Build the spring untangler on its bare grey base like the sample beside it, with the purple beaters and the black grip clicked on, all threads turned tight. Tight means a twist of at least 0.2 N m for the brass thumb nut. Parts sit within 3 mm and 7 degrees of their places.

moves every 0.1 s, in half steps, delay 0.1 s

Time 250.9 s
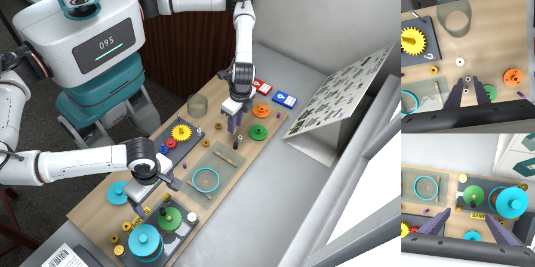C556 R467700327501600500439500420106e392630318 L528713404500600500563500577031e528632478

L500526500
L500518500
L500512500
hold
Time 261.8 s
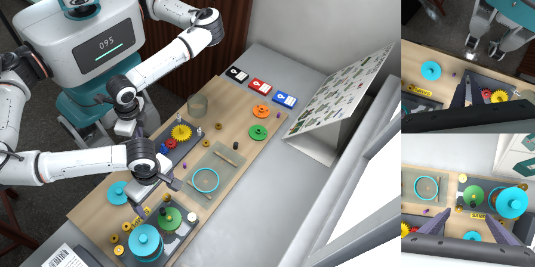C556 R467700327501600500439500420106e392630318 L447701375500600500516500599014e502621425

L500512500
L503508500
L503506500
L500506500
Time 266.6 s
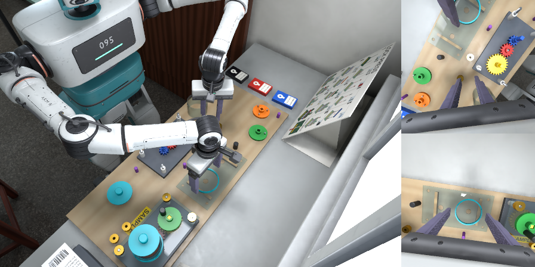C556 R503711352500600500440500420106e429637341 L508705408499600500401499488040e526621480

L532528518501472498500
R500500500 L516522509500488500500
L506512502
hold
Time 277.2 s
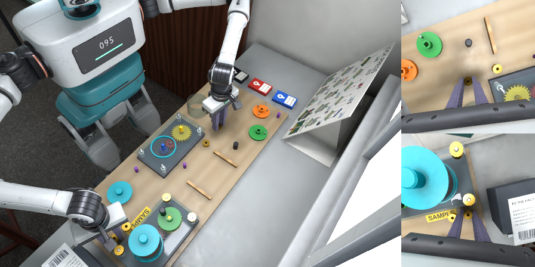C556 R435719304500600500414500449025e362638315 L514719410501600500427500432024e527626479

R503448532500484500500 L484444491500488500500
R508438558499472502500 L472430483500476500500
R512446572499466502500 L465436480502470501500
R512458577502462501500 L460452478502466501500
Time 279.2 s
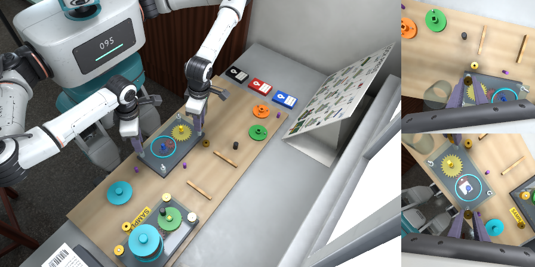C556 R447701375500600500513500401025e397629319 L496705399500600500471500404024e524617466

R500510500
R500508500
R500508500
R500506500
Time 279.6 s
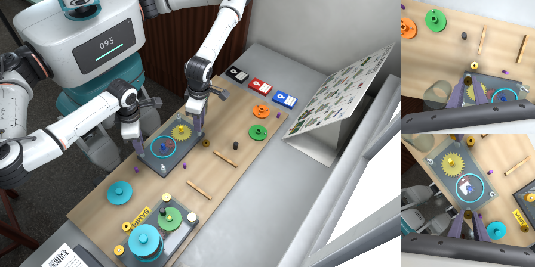C556 R447704375500600500514500401025e397631319 L496705399500600500471500404024e524617466

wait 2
R500500500
hold
R500502500
R500508500 L500506500
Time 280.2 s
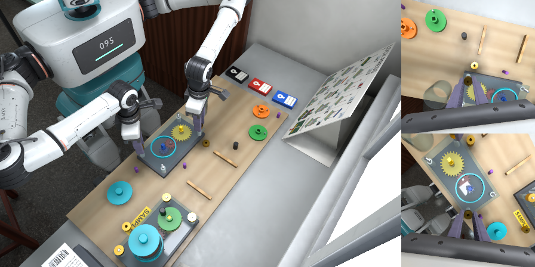C556 R447705375500600500514500401025e397631319 L496705399500600500471500404024e524617466

R500512500 L500512500
R500512500 L500512500
R500508500500508500500 L500510500500506500500
R500504500500548500500 L500506500500542500500
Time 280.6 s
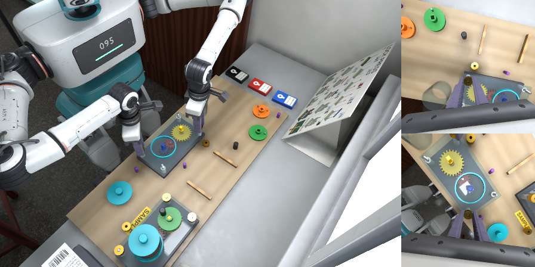C556 R447707375500600500513500401025e397632319 L496707399500600500470500405024e524618466

R500504500500592500500 L500504500500580500500e503506503
R500504500500610500500 L500504500500596500500
R500504500500614500500 L500504500500600500500
R500504500500614500500e502498501 L500504500500602500500e502506501
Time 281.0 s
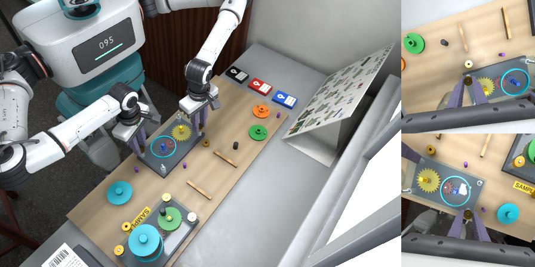C556 R447707375500600500449500414025e397633319 L496707400500600500422500437024e525620466

R500504500500614500500 L500502500500602500500
R500504500500614500500 L500502500500600500500
R500504500500616500500 L500504500500600500500
R500504500500616500500 L500504500500600500500
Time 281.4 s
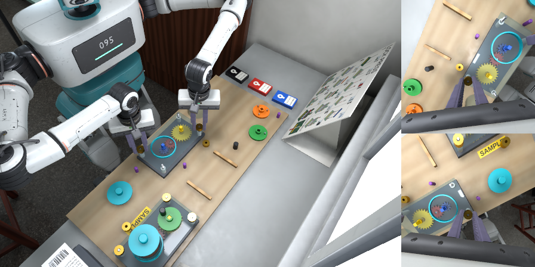C556 R447707375500600500401500484025e397633319 L496707400500600500400500509024e525621467

R500504500500614500500e502498501 L500504500500600500500e500500500
R500504500500614500500 L500504500500600500500
R500504500500614500500 L500504500500600500500
R500504500500614500500 L500504500500600500500
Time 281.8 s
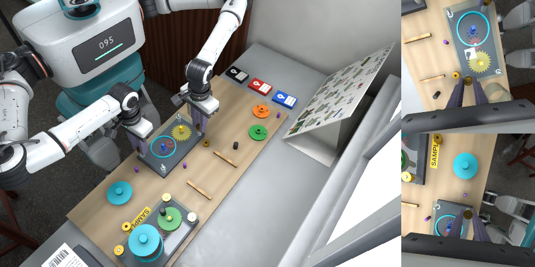C556 R447707375500600500424500565025e397633319 L496707400500600500434500575024e525622467

R500504500500614500500e498500499 L500502500501600498500
R500504500500616500500 L500502500501600498500
R500504500500616500500 L500502500500600500500
R500504500500614500500 L500504500500600500500e500502500
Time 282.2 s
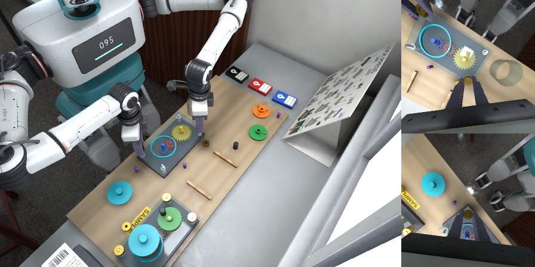C556 R447707375500600500501500600025e397633319 L496707399500600500505500600024e526624467

R500504500500614500500 L500504500500600500500
R500504500500614500500e498498499 L500504500500600500500
R501504498500614500500 L500504500500598500500
R501504498500616500500 L500502500500598500500
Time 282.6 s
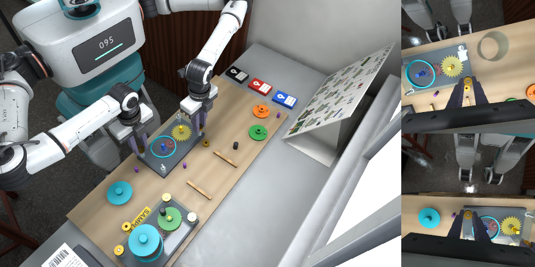C556 R447707375500600500577500564025e397633319 L496707399500600500573500569024e526625467

R501504498500616500500 L500502500500600500500
R501504498500614500500e500500500 L500502500500600500500
R501504498500606500510 L500504500500592500510
R501504498500566500507 L500504500500558500509
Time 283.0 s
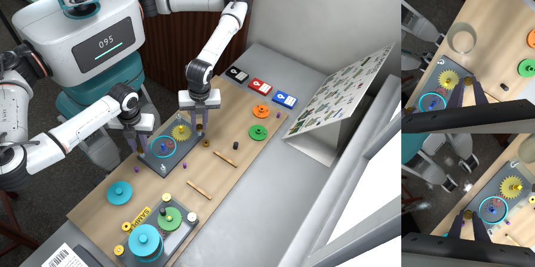C556 R447707375500600500599500484025e397634319 L496707399500600500600500500024e526626467

R501504498500524500500
hold
R500500500500492500500 L500500500498492499500
R499498502500452500500 L500498500500452500500
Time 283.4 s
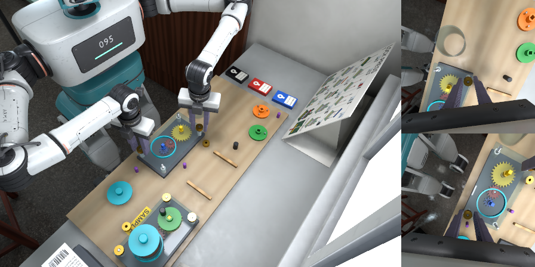C556 R447708375500600500594500465032e397634319 L496708399500600500599500484033e526627467

R500500500500412500500 L501498498500410500500e497490497
R500500500500394500500e500494500 L500500500500394500500
R500498500500390500500 L500500500500390500500
R500500500500390500500 L500500500500390500500
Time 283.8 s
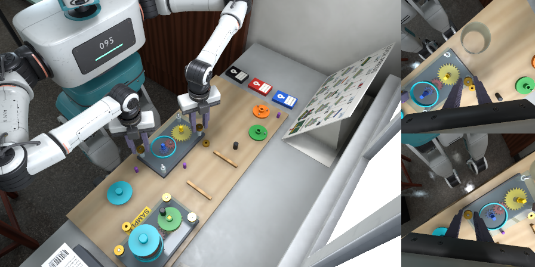C556 R447708375500600500595500530032e397634319 L496708400500600500588500548033e526625467

R500502500500390500500 L500500500500390500500
R500500500501390498500 L500500500500390500500e498492499
R500500500500390500500 L500500500500390500500
R500500500500390500500e502492501 L500500500500390500500
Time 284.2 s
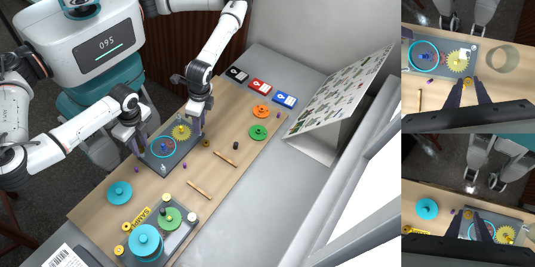C556 R447708375500600501541500591032e397634319 L496708399500600500522500598033e526624467

R500500500500390500500 L500500500499390502500
R500500500500390500500 L500500500499390502500e500494503
R500500500500390500500 L500500500500390500500
R500500500500390500500 L500500500500390500500
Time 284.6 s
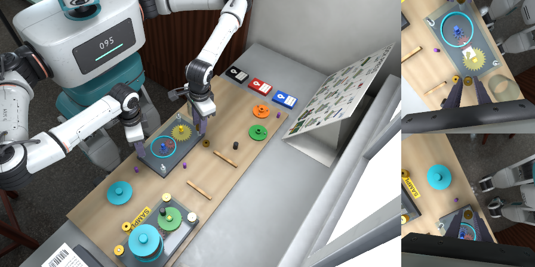C556 R447708375500600500459500591032e398633319 L496708400500600500442500581033e525623467

R500500500500390500500 L500500500500390500500e497488497
R500500500500390500500 L500500500500390500500
R500500500500390500500 L500500500500390500500
R500500500500390500500 L500500500500390500500
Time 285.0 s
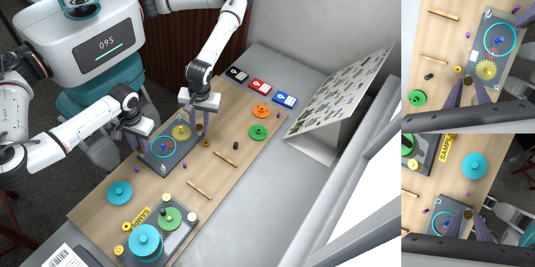C556 R447708375500600500404500530032e398633319 L496708400500600500401500510033e525621466

R500500500500390500500e500492500 L500500500500390500500
R500500500500390500500 L500500500500390500500
R500500500500390500500 L500500500500390500500
R500502500500390500500 L500502500500390500500e495490496
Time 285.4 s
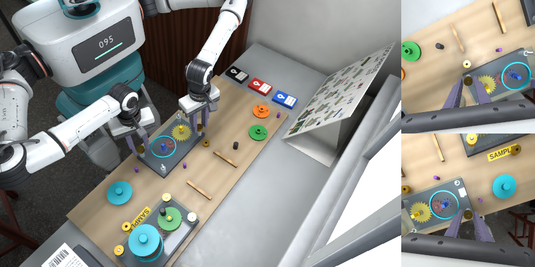C556 R447708375500600500414500448032e397632319 L496708400500600500426500432033e525620466

R500500500500390500500 L500500500500390500500
R500498500500390500500 L500498500500390500500
R501500498500390500500 L500500500500390500500
R500502500499390502500e502494501 L500502500500390500500e495488493
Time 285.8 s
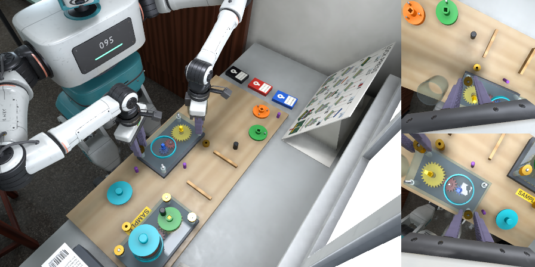C556 R447708375500600501482501402032e397633319 L496708400500600500502500400033e524618466

R500500500498398499480 L500500500500398500480
R500498500500436500500 L500498500500436500500
R500500500500478500500
hold
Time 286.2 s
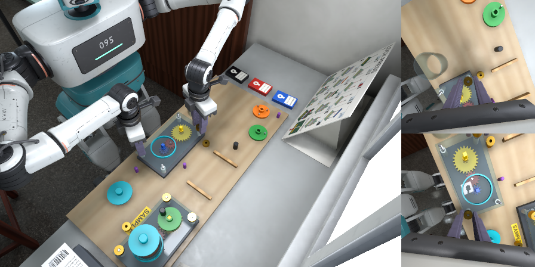C556 R447708375500600501541500409025e397632319 L496708399500600500558500419027e524616466

L500502500500500500500
hold
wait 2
R501502498500546500500 L500502500500546500500
R501502498500594500500 L500502500500594500500
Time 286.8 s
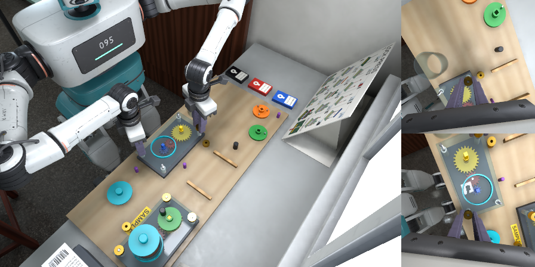C556 R447708375500600500536500407025e397632319 L496708399500600500554500416024e524616465

R501502498500610500500 L500502500500610500500
R501502498500610500500e502496501 L500502500501612498500e501506498
R501502498500612500500 L500502500501610498500
R500502500500612500500 L500502500500610500500
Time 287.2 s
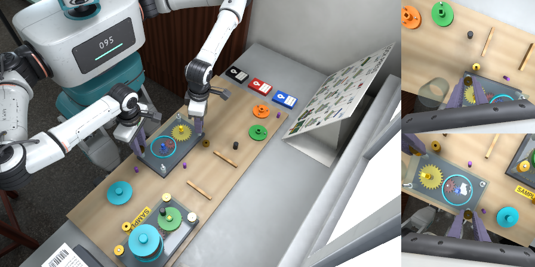C556 R447708375500600500456500410025e397632319 L496708399500600500474500403024e524618466

R500502500500610500500 L500502500500610500500
R500502500500610500500 L500502500500610500500e502506501
R500502500500612500500 L500502500500610500500
R500502500500612500500e502494501 L500502500500610500500
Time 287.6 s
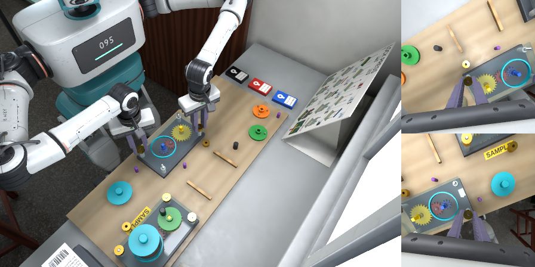C556 R447708375500600500404500473025e397633319 L496708399500600500411500455024e525620466

R500502500500610500500 L500502500500610500500e502506501
R500502500500610500500 L500502500500610500500
R500502500502610501500 L500502500500612500500
R500502500502610501500 L500502500500612500500
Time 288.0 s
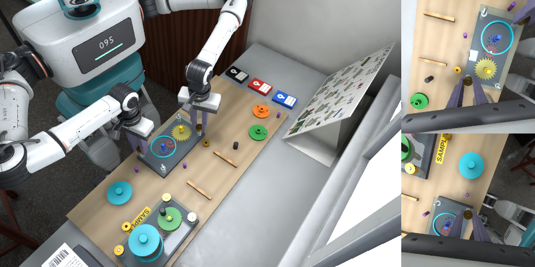C556 R447708375500600500416500555025e398632319 L496708399500600500407500537024e525622466

R500502500500610500500 L500502500500610500500e500502500
R500502500500610500500 L500502500500610500500
R500502500500610500500 L500502500500610500500
R500502500500610500500 L500502500498610499500
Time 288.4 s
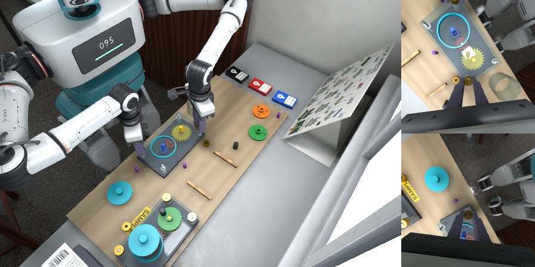C556 R447708375500600500485500599025e397633319 L496708400500600500466500594024e525623467

R500502500500610500500e500498500 L500502500498610499500e500502500
R500502500500610500500 L500502500500610500500
R500502500500612500500 L500502500500610500500
R500502500500612500500 L500502500500610500500
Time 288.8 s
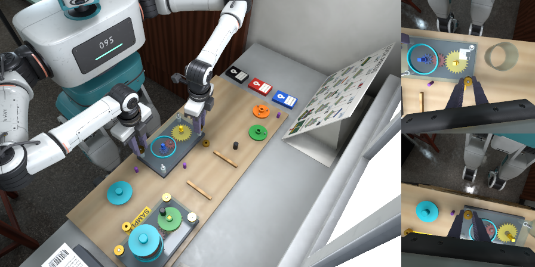C556 R447708375500600500564500577025e397634319 L496708399500600500548500588024e526624467

R500502500500610500500e498498499 L500502500500610500500e500500500
R500502500500610500500 L500502500500610500500
R500502500500610500500 L500502500500610500500
R500502500500602500510 L500502500500604500510
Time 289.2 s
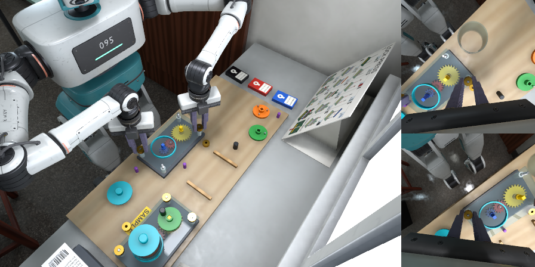C556 R447708375500600500600500502025e397634319 L496708399500600500597500522024e526625467

R500500500500564500508 L500502500500564500509
L500502500500522500500
hold
hold
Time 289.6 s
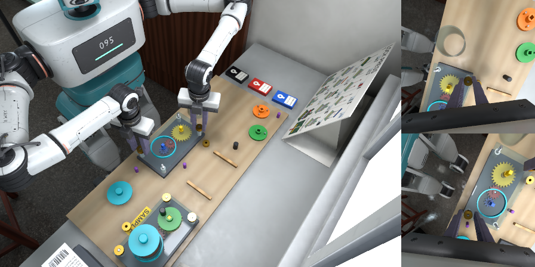C556 R447708375500600500593500464033e397635319 L496708400500600500598500483030e526627467

hold
R500500500500492500500 L500498500500490500500
R500500500500454500500 L500498500500452500500
R500500500500412500500e500494500 L501500498500412500500e498490499
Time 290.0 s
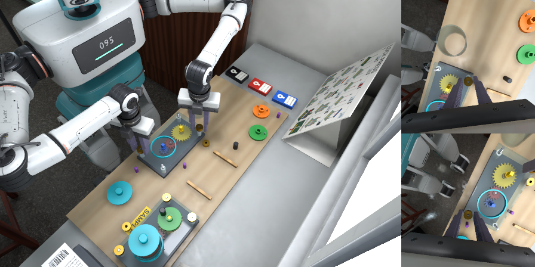C556 R447708375500600500596500472033e397635319 L496708400500600500600500491033e526627467

R500500500500394500500 L501500498500394500500
R500500500500390500500 L500500500500390500500
R500502500500390500500 L500500500500390500500
R500502500500390500500e500496500 L500500500500390500500
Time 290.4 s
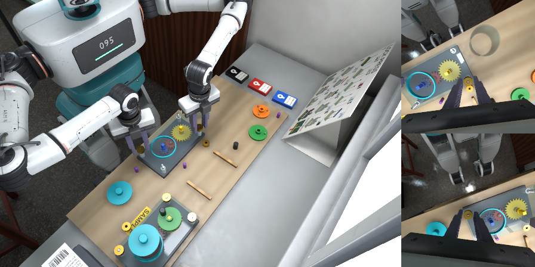C556 R447708375500600500587500549033e397634319 L496708399500600500576500565033e526625467

R500500500500390500500 L500500500500390500500e498490499
R500498500500390500500 L500500500500390500500
R501500498500390500500 L500500500500390500500
R501502498500390500500 L500502500500390500500
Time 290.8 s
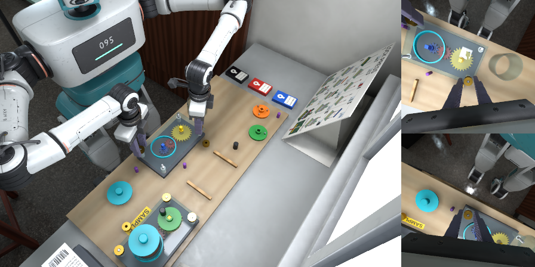C556 R447708375500600500521500598033e398633319 L496708399500600500501500600033e526624467

R500500500500390500500 L500500500500390500500e498492499
R500500500502390501500 L500500500500390500500
R500500500502390501500 L500500500498390499500
R500500500500390500500e500492500 L500500500498390499500
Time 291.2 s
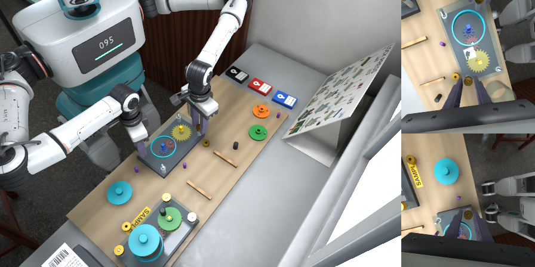C556 R447708375499600500441499581033e398633319 L496708399500600500426500567033e525623466

R500500500500388500500 L500498500500390500500e499488502
R500498500500388500500 L500500500499390502500
R500500500500390500500 L500500500500390500500
R500502500500390500500 L500500500500390500500
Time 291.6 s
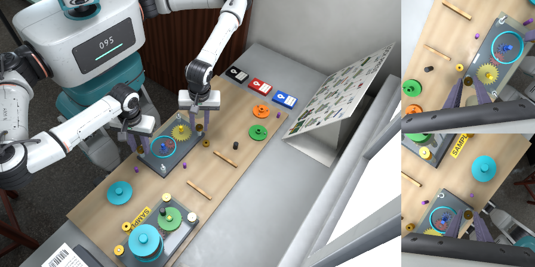C556 R447708375500600500400500508033e398632319 L496708399500600500401500489033e525621466

R500500500500390500500 L500500500500390500500e497488497
R500500500500390500500 L500500500500390500500
R500500500500390500500 L500500500500390500500
R500500500500390500500 L500500500500390500500
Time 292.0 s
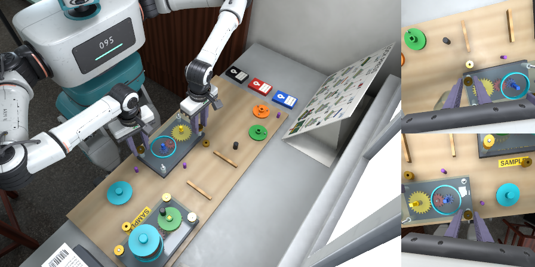C556 R447708375500600500428500431033e398633319 L496708399500600500442500418033e525620466

R500500500500390500500e500494500 L500500500500390500500
R500500500500390500500 L500500500500390500500
R500500500500390500500 L500500500500390500500
R500502500500398500480 L500502500500396500480
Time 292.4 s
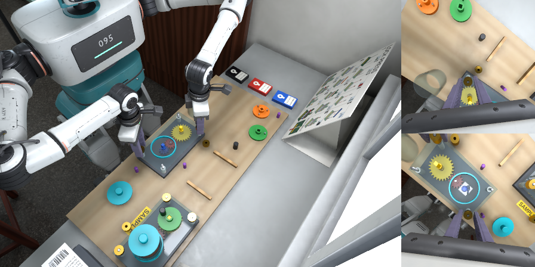C556 R447708375500600500504500400033e397632319 L496708399500600500523500403033e524618465

R500500500500438500500 L500500500500436500500e494490498
R500500500500480500500 L500500500500478500500
hold
R500498500500500500500
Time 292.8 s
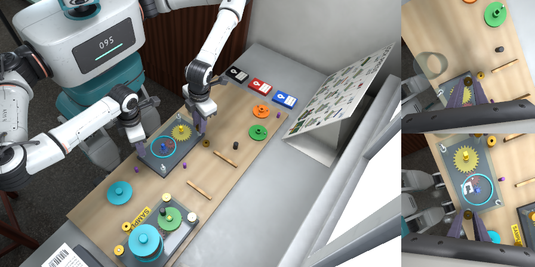C556 R447708375500600501541500409025e397633319 L496708400500600500559500419024e524617465

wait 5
R500496500
hold
hold
R500496500500546500500e502490501 L500498500500548500500
R500496500500594500500 L500498500500594500500
R500496500500610500500 L500498500500608500500
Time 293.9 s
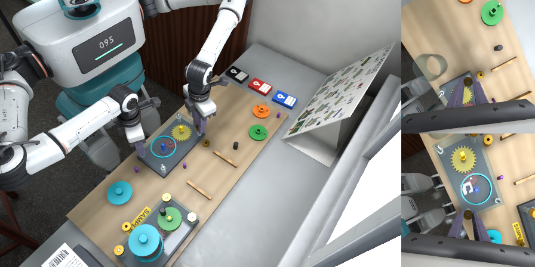C556 R447708375500600500527500404025e397633319 L496708400500600500546500411024e524617465

R500496500500610500500 L500498500500610500500
R500496500500610500500 L500498500500612500500
R500496500500610500500e502492501 L500498500500610500500
R500496500500610500500 L500498500500610500500e500502500
